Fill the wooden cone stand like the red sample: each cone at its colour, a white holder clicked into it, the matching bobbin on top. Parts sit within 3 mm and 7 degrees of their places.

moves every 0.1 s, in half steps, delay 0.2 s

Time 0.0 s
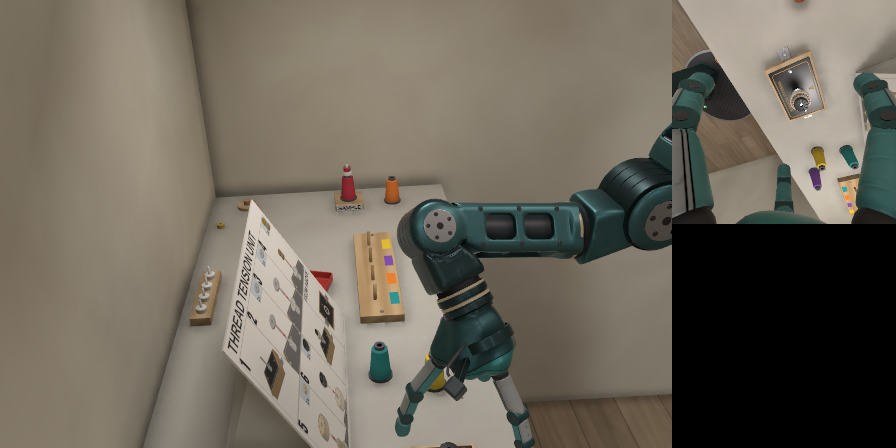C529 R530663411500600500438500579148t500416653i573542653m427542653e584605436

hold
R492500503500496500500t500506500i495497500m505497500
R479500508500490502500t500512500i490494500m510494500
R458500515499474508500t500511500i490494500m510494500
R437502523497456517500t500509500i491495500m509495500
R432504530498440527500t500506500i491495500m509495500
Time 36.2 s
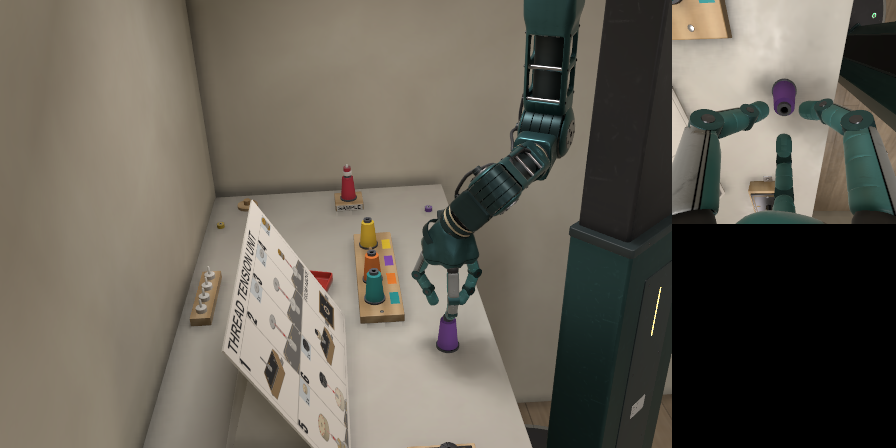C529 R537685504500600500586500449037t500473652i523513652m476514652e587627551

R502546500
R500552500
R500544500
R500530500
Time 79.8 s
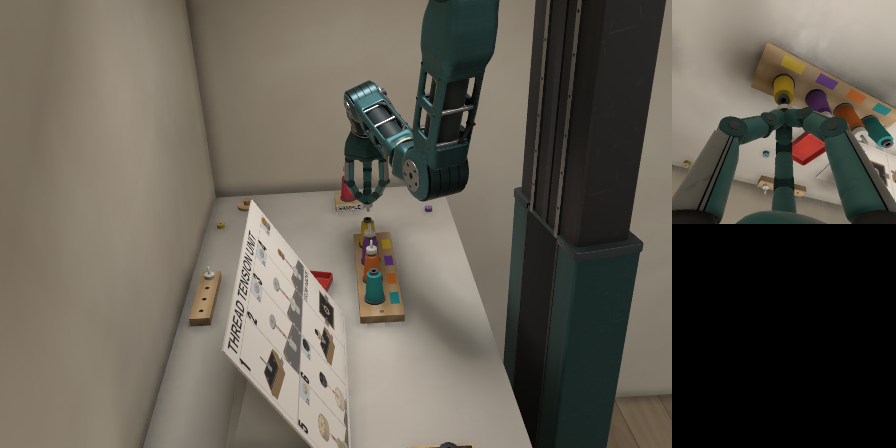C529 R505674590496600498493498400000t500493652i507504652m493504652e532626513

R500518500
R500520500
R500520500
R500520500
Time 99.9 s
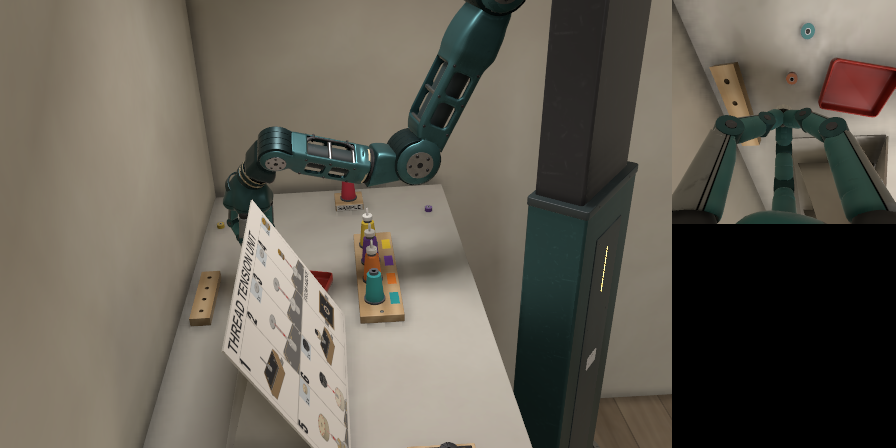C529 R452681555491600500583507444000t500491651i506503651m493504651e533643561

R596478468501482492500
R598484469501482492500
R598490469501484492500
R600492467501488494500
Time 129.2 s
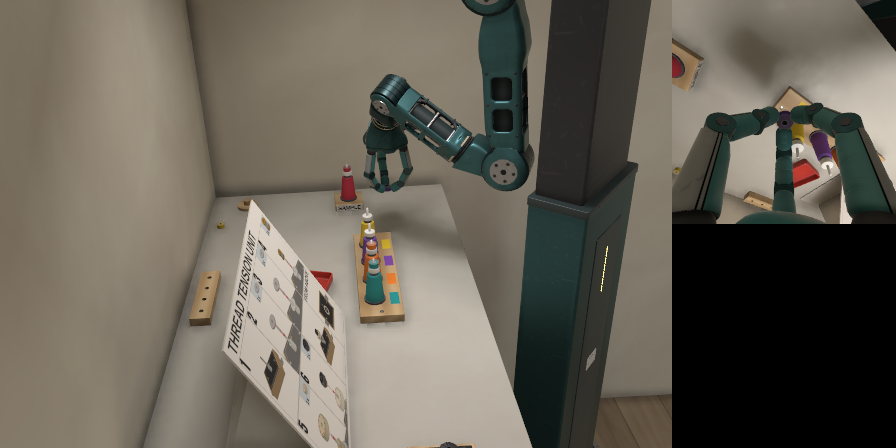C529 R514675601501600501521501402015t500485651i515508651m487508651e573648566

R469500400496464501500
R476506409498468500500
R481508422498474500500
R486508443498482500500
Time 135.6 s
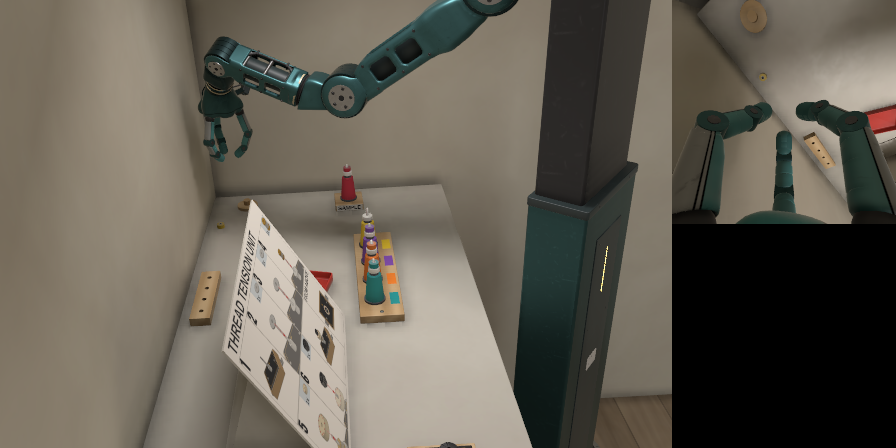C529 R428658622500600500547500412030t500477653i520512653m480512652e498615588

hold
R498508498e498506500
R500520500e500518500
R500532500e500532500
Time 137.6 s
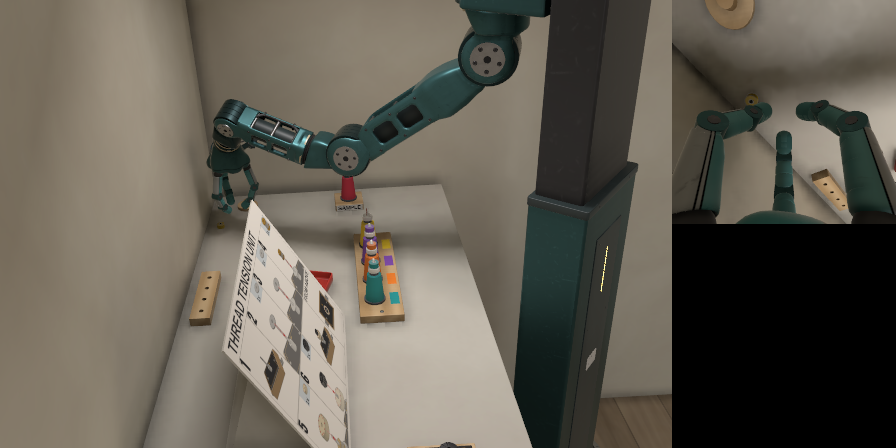C529 R428692622500600500547500412030t500477653i520512653m480512652e498649588

hold
hold
hold
R493504507499500504500
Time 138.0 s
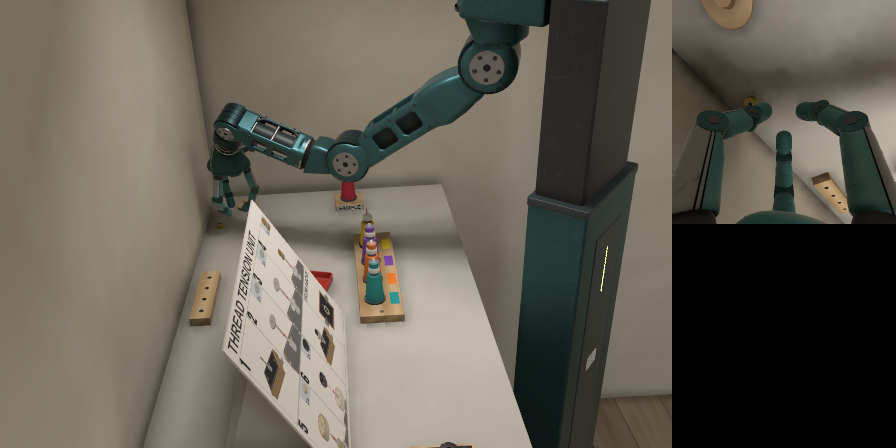C529 R428692622500600500547500412030t500477653i520512653m480512652e498650588

R486506514497498509500
R475510522498494514500
R470516525499492518500
R475520522499492516500
R484518513498492511500
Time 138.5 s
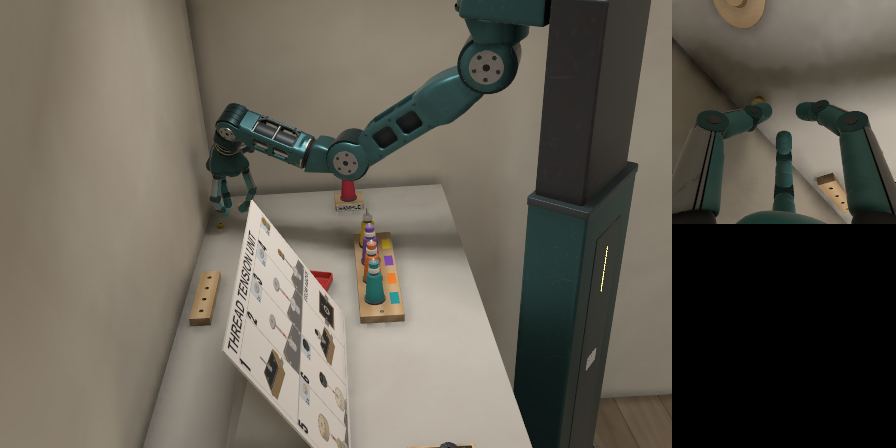C529 R423695626491600499550504413030t500477653i520512653m480512652e499650590

R491512506
R496504503
hold
hold
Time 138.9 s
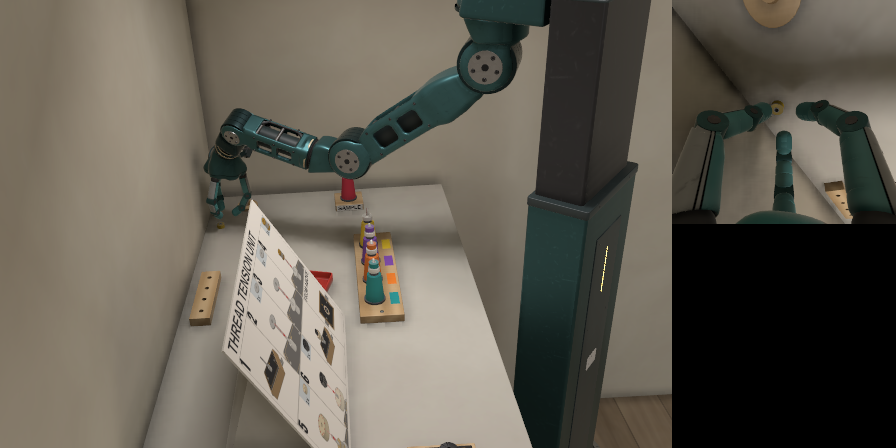C529 R420697628486599498553505415030t500477653i520512653m480512652e499650592

R494508499
R488518498
R486528498
R488532498
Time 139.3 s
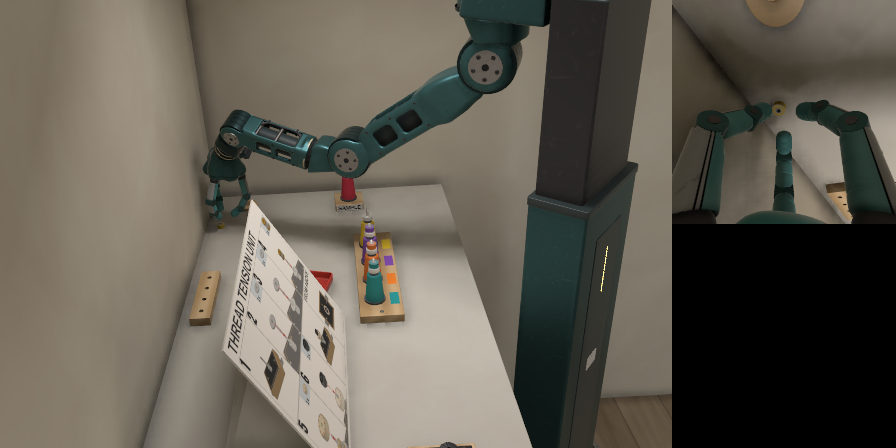C529 R419699627487599497553505415030t500477653i520512653m480512652e498649592

R492528499
R496522499
R498512500
Rt500502500i498499500m502499500
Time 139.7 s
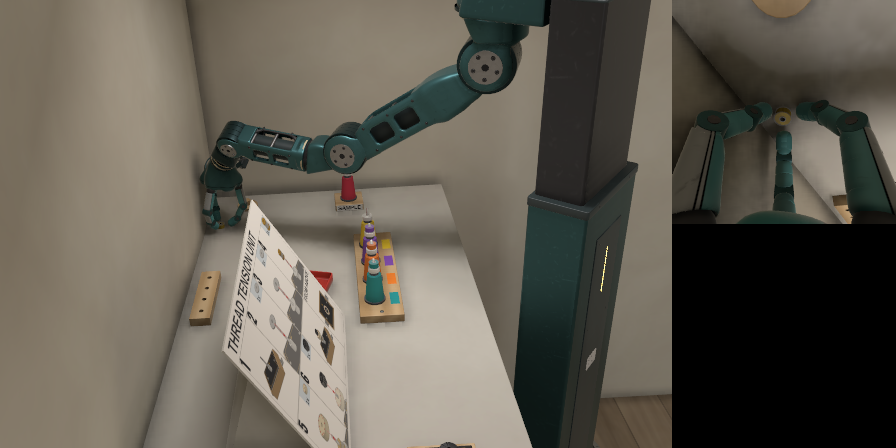C529 R417705627487599498553505415030t500477653i520511652m480512652e497647592

R504504501502500498500t500504498i496498498m504497498
R511506502503500493500t500509497i490494496m510494496
R514506502502500488500t500500501i501500501m500500501
R514502502502500486500t500498501i503502502m498501501
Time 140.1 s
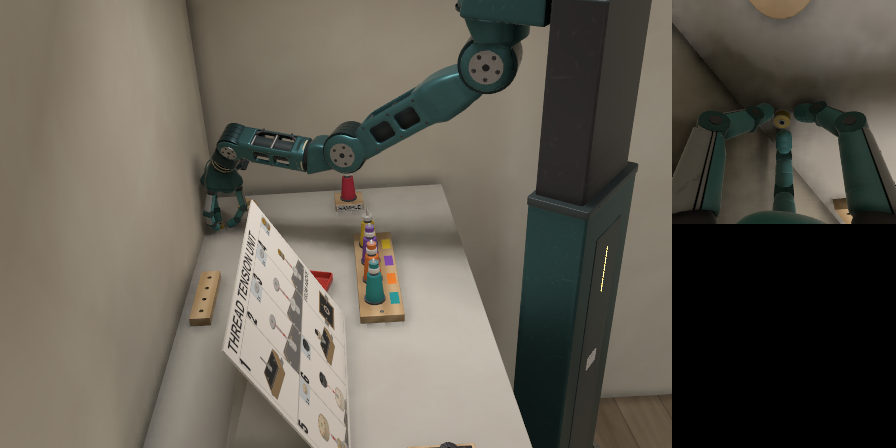C529 R419706627490599499553505415017t500482651i514508650m485509650e497647592

R514502502502500486500t500501499i501500500m501499499
R511502502502500488500t500504498i497498499m505497498
R504502501501500492500t500502499i499499499m502499499
Rt500497501i503502501m498501501
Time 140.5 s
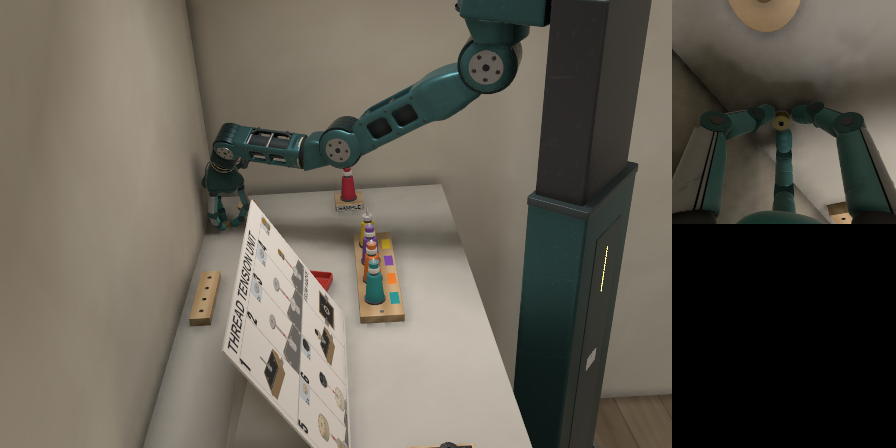C529 R421706628498600500553501415019t500481651i515509651m484509651e494643592

Rt500495501i506504502m495503501
Rt500494501m495503501
Rt500495501m495503501
R500502500t500501501i499500501m500500501
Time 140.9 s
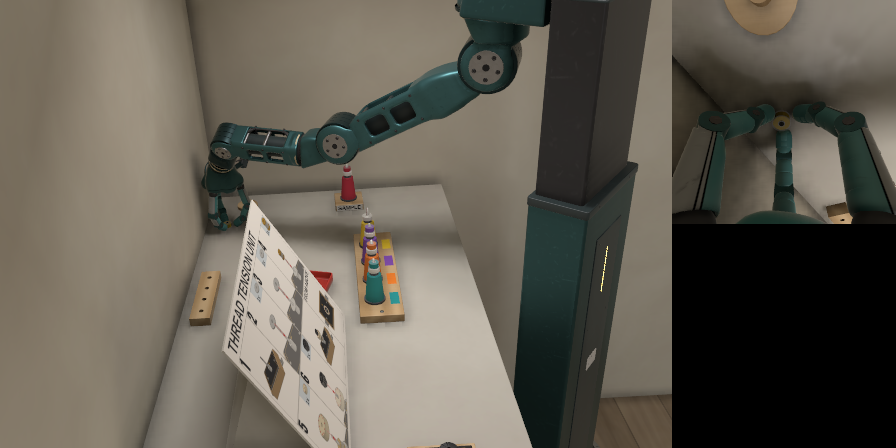C529 R422706628500600500553500415028t500477652i518511652m481511652e493642592

Rt500503501i497498501m503498501
Rt500504501
Rt500505500i496498500m504497500
Rt500504498i496498498m504498498
Rt500509496i489493494m512493494
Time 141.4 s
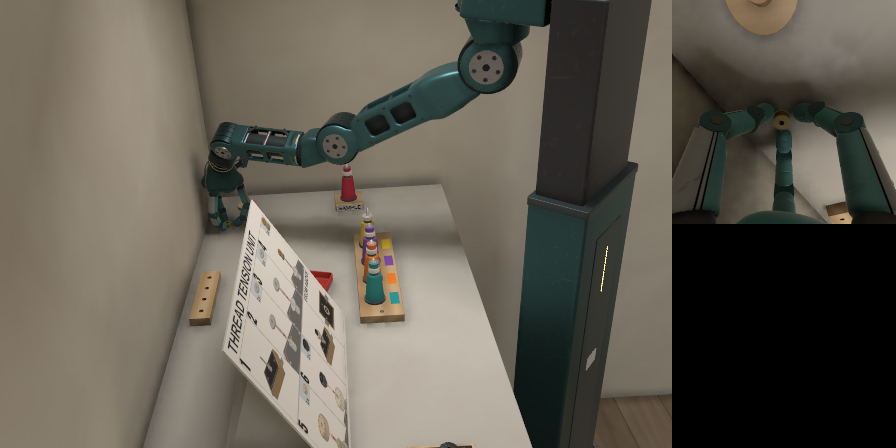C529 R421705628500600500553500415021t500481653i516509653m483510653e493642592

Rt500513493i483490490m517490490
Rt500514494i484491491m518490490
hold
hold
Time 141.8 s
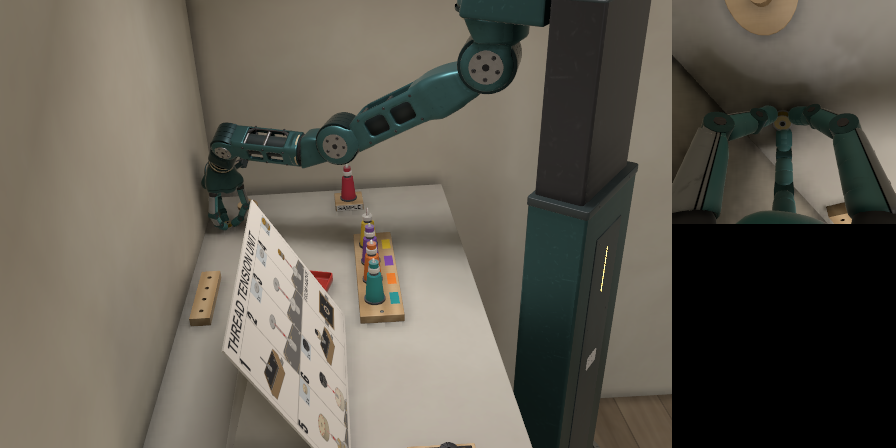C529 R421706628500600500553500415015t500483651i512507651m486508651e493642592

R500490500
R504480497
R517468491
R533464482500502500500
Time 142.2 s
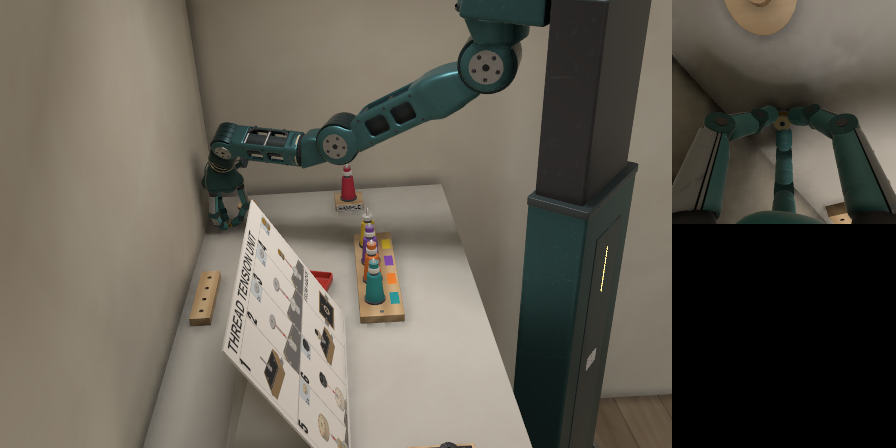C529 R422705628500600500553500415014t500484652i512507651m486508651e494643592

R549466476500504500500i486492492m516490491
R552474473
R543484479500504498500
R530492487t500512494m515490491
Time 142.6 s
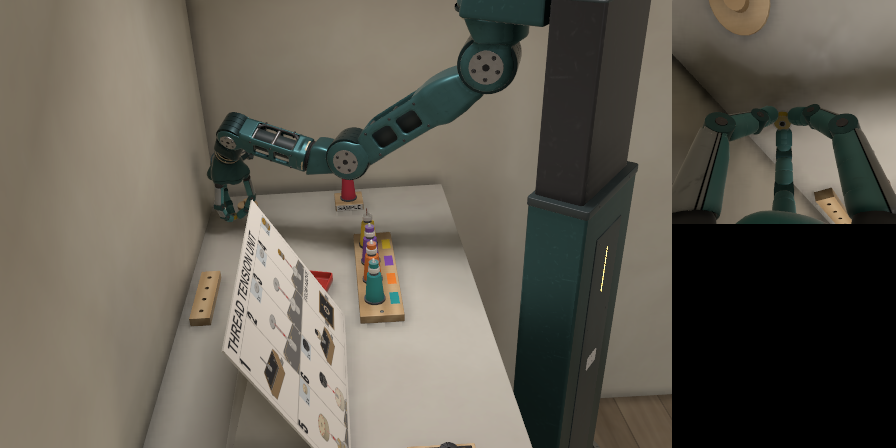C529 R431697623499600500551501414014t500484652i512507651m486508651e502654588

R515496493
Ri487492493m515491492
hold
hold
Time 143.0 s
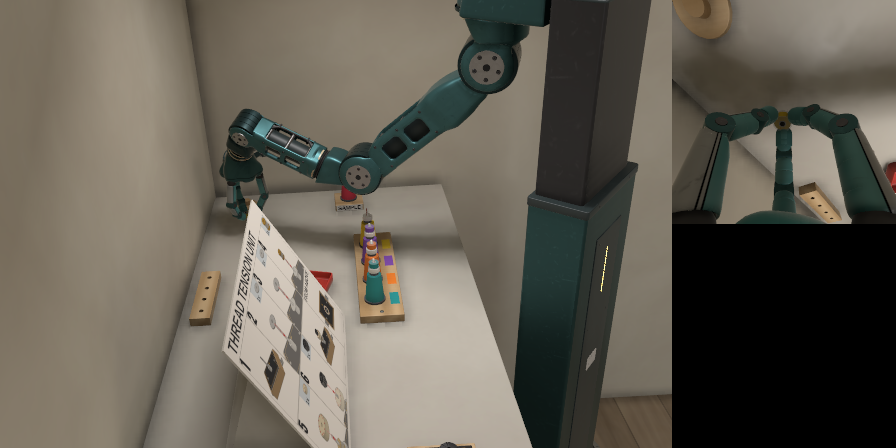C529 R435696621500600500550500413014t500484652i512507651m486508651e504657587

hold
Rt500511495i488493493m514491492
R500492500m513491492
R500480500t500510495m513491492e500482500
R500466500i489493494m513491493e500466500
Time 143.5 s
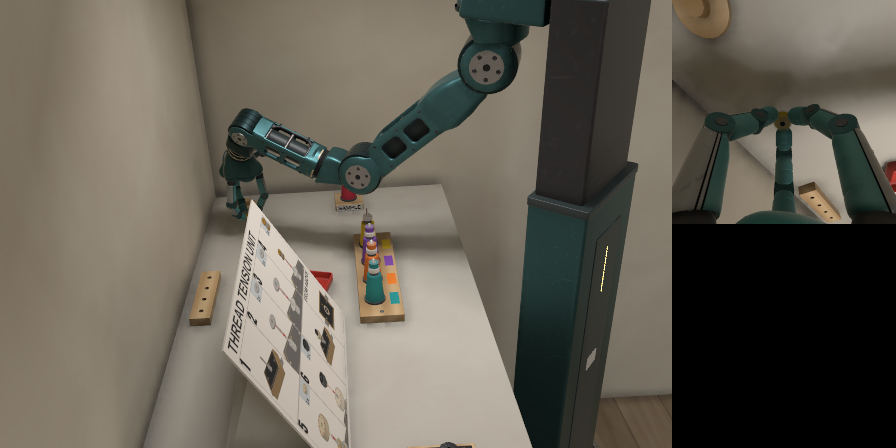C529 R435696621500600500550500413014t500484652i512507651m486508652e504657587

R500454500m512491493e500456500
R502450500m512491493e498456500
R500450500m512491493e498456500
R500456500m512491493e500458500
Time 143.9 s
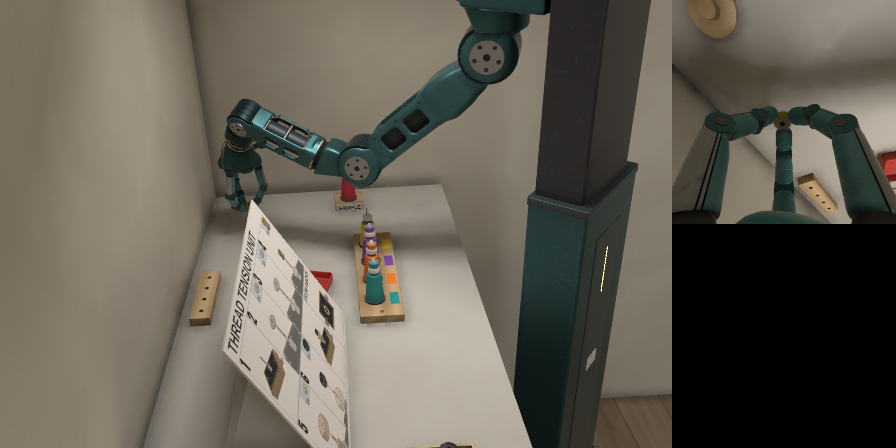C529 R434688621500600500550500413015t500484652i512507651m486508652e504649587

R500458500m512491493e500458500
R500458500m512491493e500458500
R500460500m512491493e500458500
R500460500m512491493e500458500
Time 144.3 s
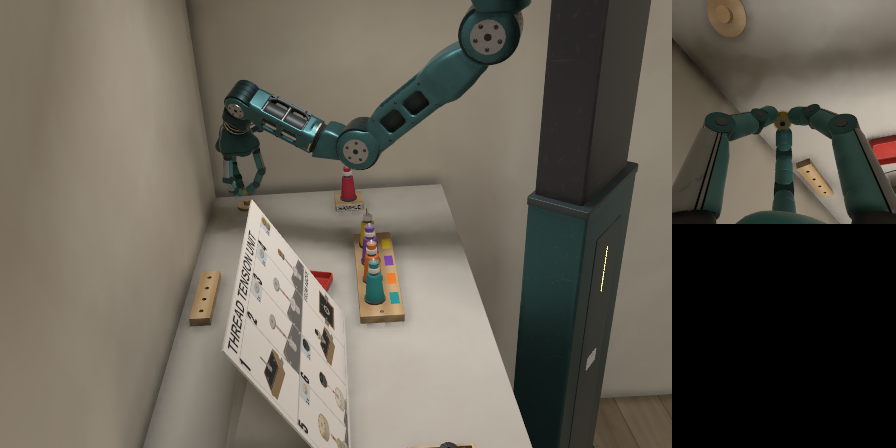C529 R434678621500600500550500413015t500484652i512507651m486508652e503640587

R500460500m512491493e500458500
R500458500m512491493e500458500
R500460500m512491493e502458500
R500460500m512491493e502458500
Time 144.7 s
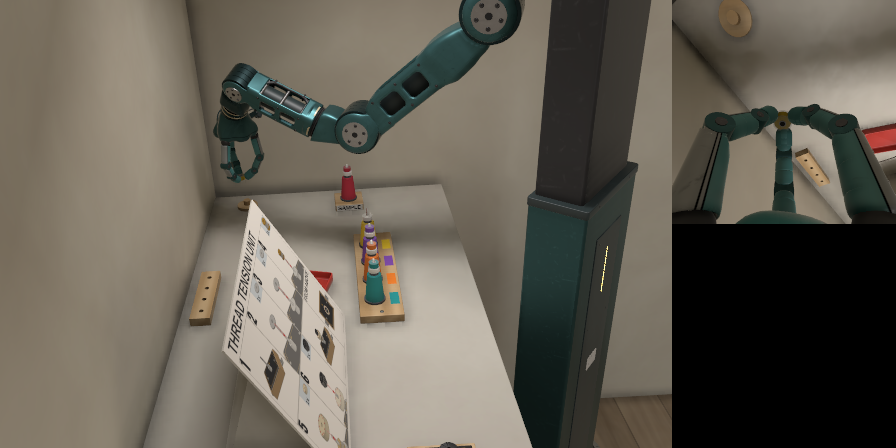C529 R434669621500600500550500414015t500484652i512507651m486508652e503631587

R502466500m512491493e502460500
R502478502m512491493e504470499
R500492502m512491493
Rm512491493
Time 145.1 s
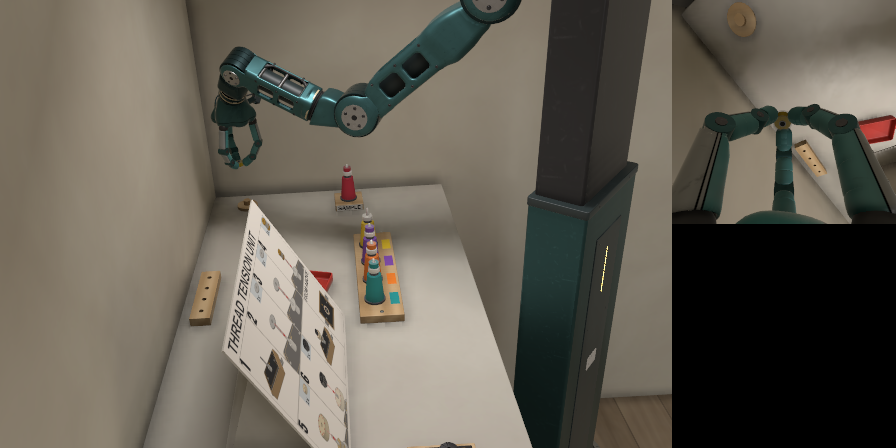C529 R435662621500600500550500414015t500484652i512507651m486508652e504623587

Rm512491493
Rm512490493
Rm512490493
R504498497m512490493
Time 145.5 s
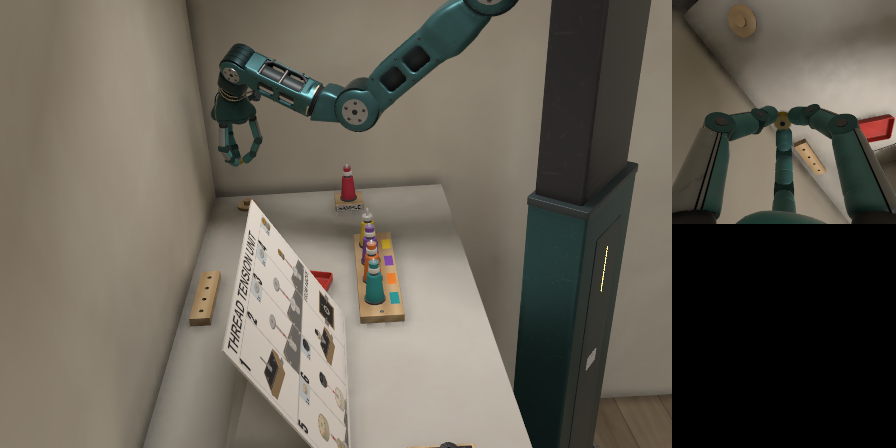C529 R434661621500600500550500414015t500484652i512507651m486508652e504622587

R515502493m511490493
R530506487500502500500m511490493
R551510477500504500500m511490493
R570510470500504500500i489493493m511490493
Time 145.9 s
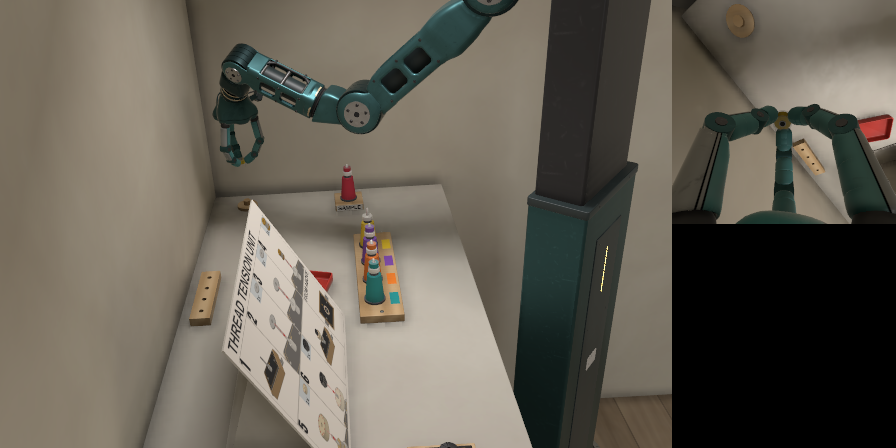C529 R438662620500600500550500413015t500484652i512507651m486508652e506625586

R585514463500504500500i489493493m511490493
R595516460500504498500m511490493
R596516457500506498500i488493493m512490493
R597516459500506498500m512489493
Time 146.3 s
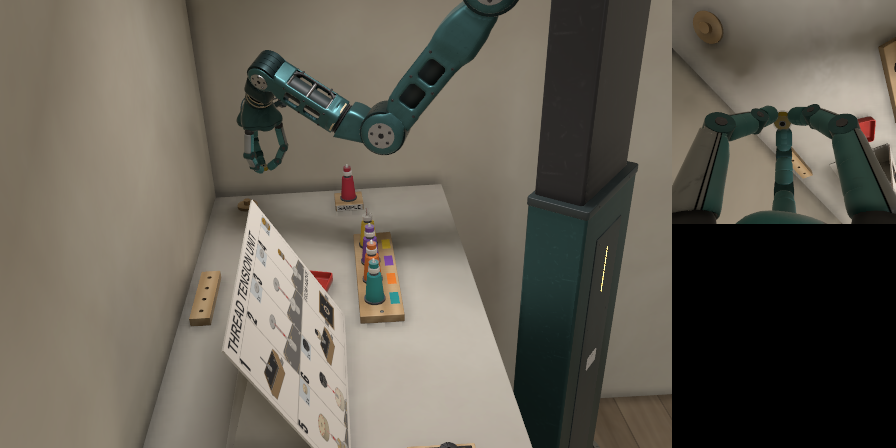C529 R457665611499600500547501412015t500484652i512507651m486508652e520636581

R596516457498508498500m512489493
R596518457498508498500m512489493
R596518457500508498500m512489492
R596520457500508498500m512489492
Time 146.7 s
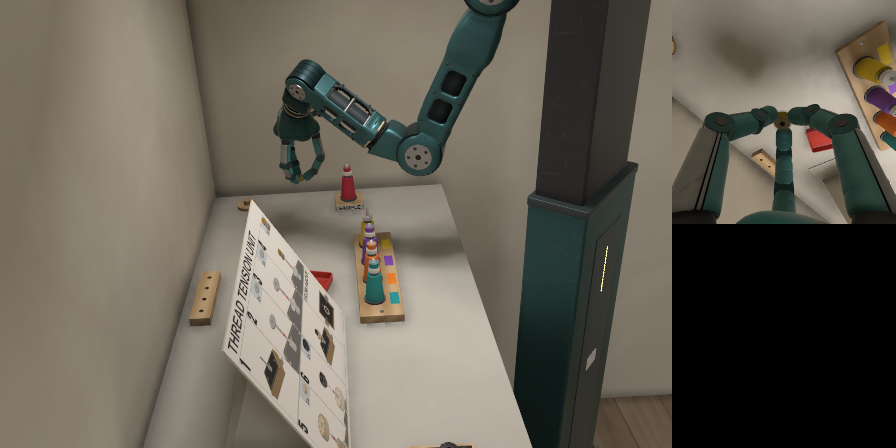C529 R474668603499600500542500409015t500484652i512507651m486508652e537645575

R596520457500508498500m512489492
R593520460500508498500m512489493
R581518464500506498500m512489493
R566516471498504498500m512489493
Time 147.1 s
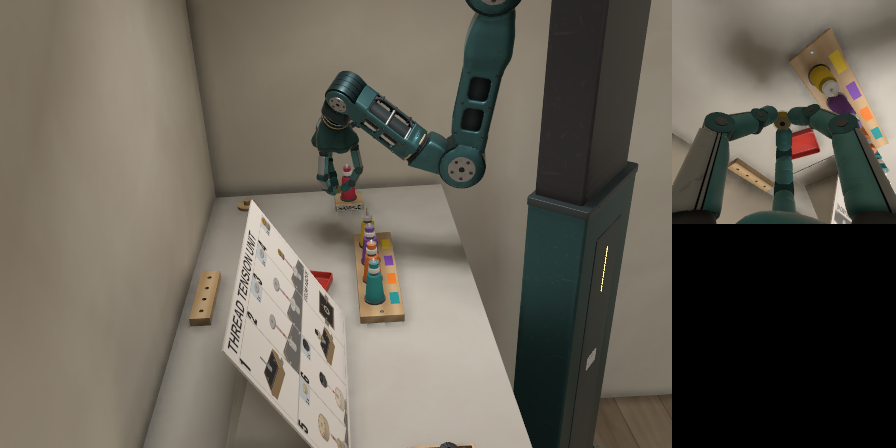C529 R495672594499600500537501407015t500484652i512507651m486508652e557649570

R547514480498504498500m512489492
R529510489i489493493m512489492
R511504494i489493494m511489493
Ri489493494m511489493
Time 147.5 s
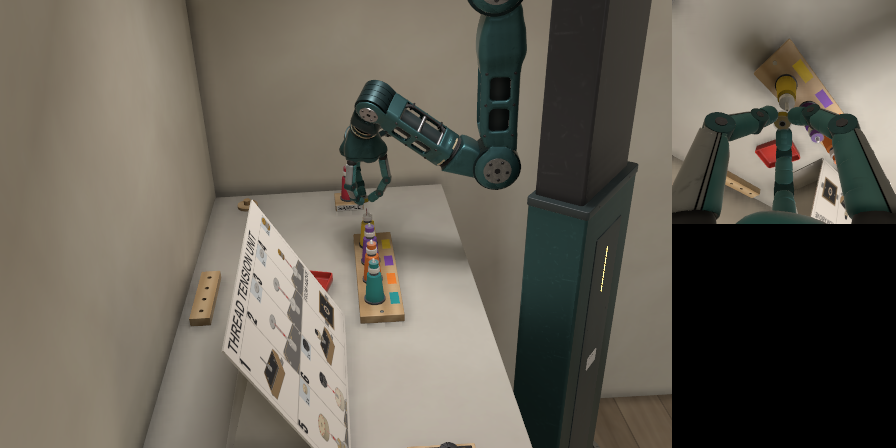C529 R505675590500600500534500406015t500484652i512507651m486508652e569649568

R500500500i489493494m511489493
Rm511489493
R500502500m511489493
R500506500m511489493
R498510500i489493494m511489493
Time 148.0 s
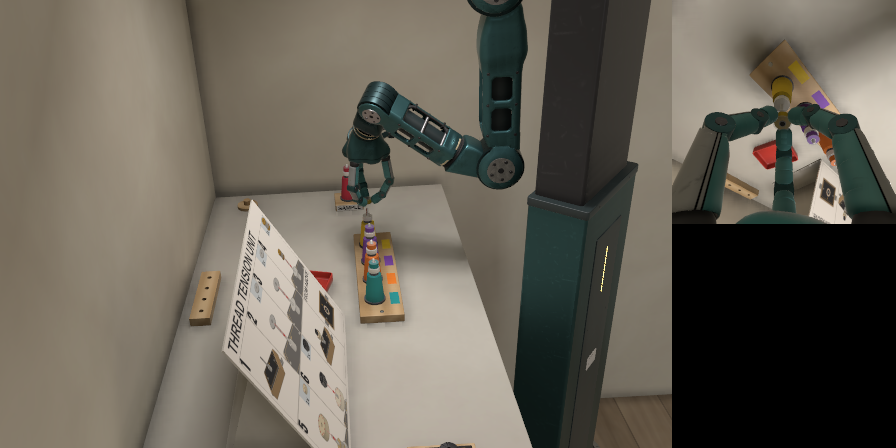C529 R506675589500600500534500406015t500484652i512507651m486508652e570649568

R498512502i489493494m511489493
R498512502i489493494m511489493
R500512500i489493494m511489493
R500512500i489493494m511489493
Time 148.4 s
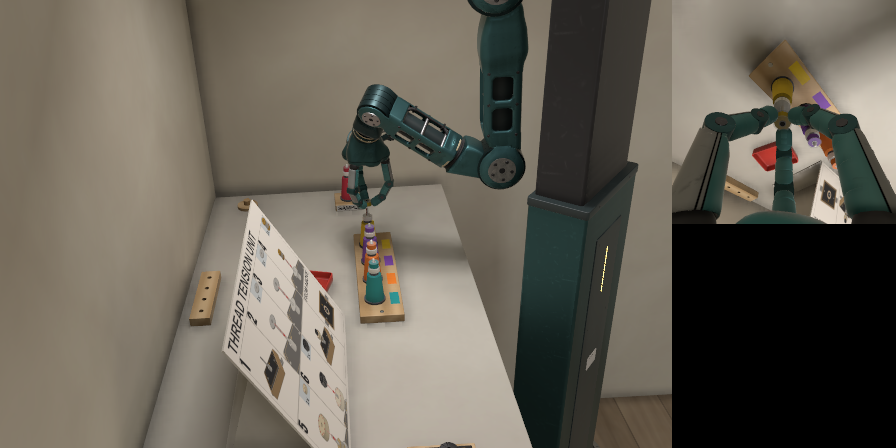C529 R505677590500600500534500406015t500484652i512507651m486508652e570649568

R500512500i490493494m511489493
R500512500i490493494m511489493
R500512500t499510495i490493494m511489493
R500510500t499510495i490493494m511489493
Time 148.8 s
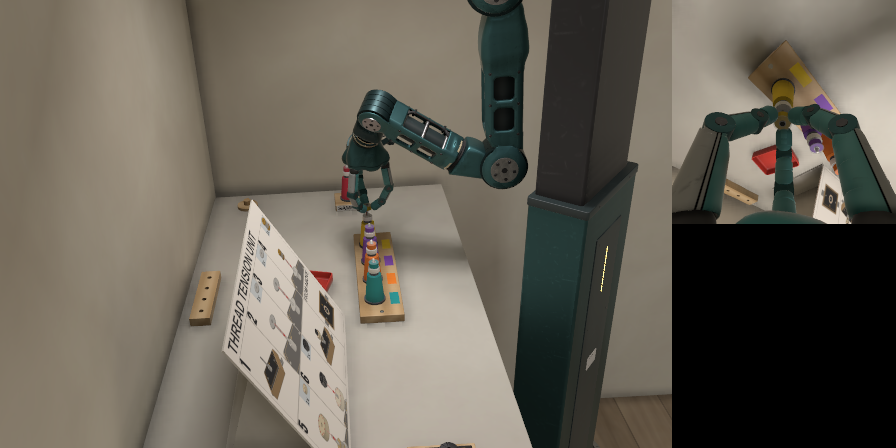C529 R505680590500600500534500406015t500484652i512507651m486508652e572649568

R500510500t499510495i489493494m511489493
R500512500t500508496i491494495m509491494
Rt500503498i497498498m503496498
Rt500499500i501500500m499500500
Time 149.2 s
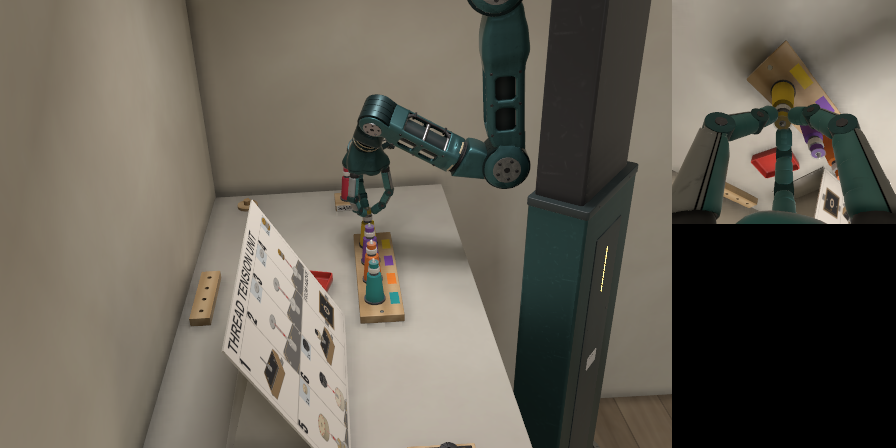C529 R505682590500600500534500406015t500483652i512507651m486508652e573648568

Rt500499500
Rt500498500i501501500m499501500
Rt500498500i502501500m498501500
Rt500496500i504502500m496502500
Rt500497500
Ri504502500
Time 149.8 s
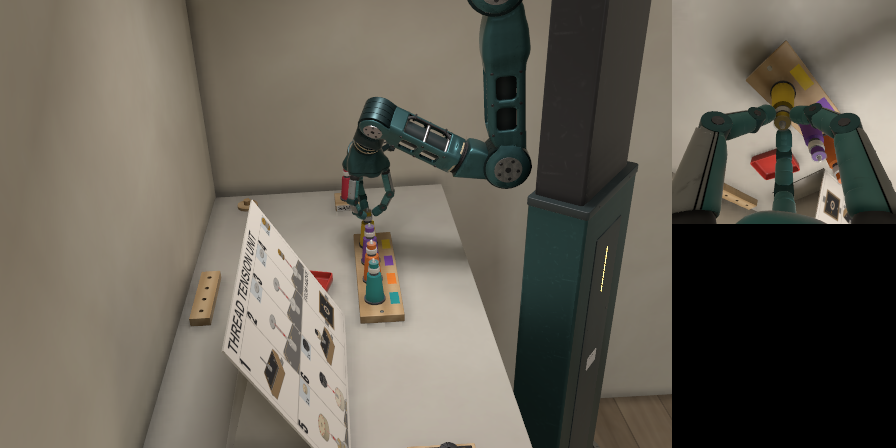C529 R505683590500600500534500406022t500480652i515509651m483510652e573648568

Rt500499501i503502501
Rt500499501i503502501
hold
Rt500499500m499500500
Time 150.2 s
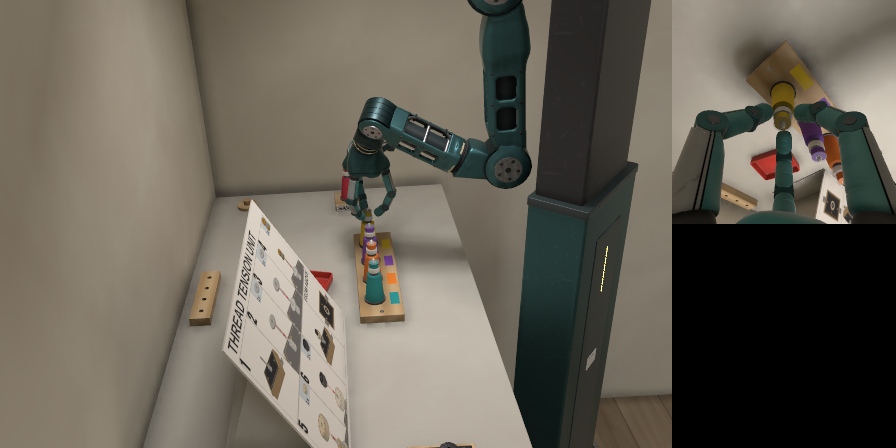C529 R505683590500600500534500406029t500477653i520512652m480511652e573648568

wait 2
R500496500t500498500i502501500m498501500
R500490500t500492500i507504500m493504500
R500484500t500488500i510506500m490506500
R500480500
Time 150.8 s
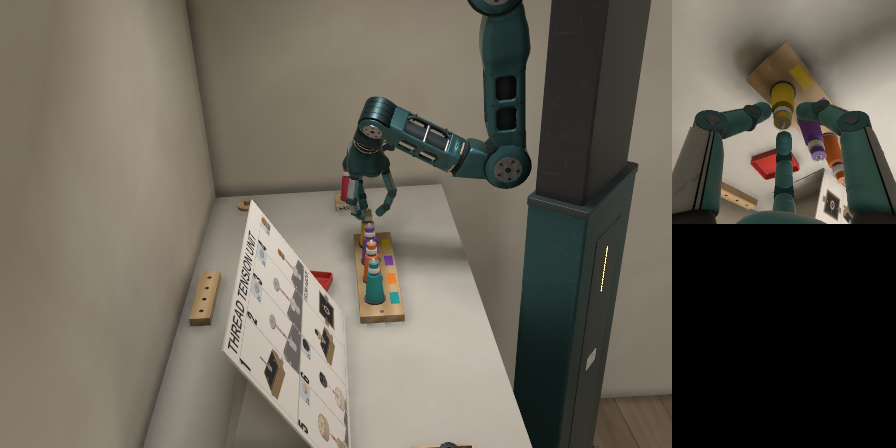C529 R505681590500600500534500406039t500471653i524514652m476514652e573648568

R503478506500506500500
R508476513500512500500t500499500
R514472522500518500500
R522472533500524500500
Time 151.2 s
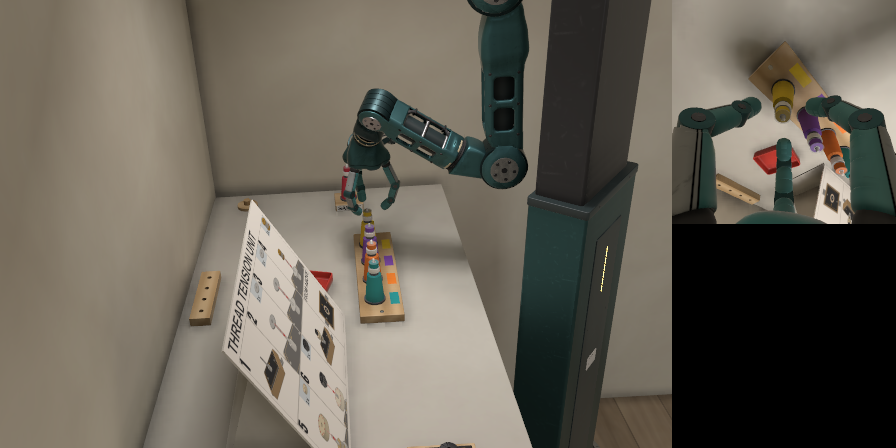C529 R506677591500600500530500405054t500464653i530518652m470518652e571649568

R532474547500528500500
R540476558502532498500
R545484563502534498500
R547492561500532500500
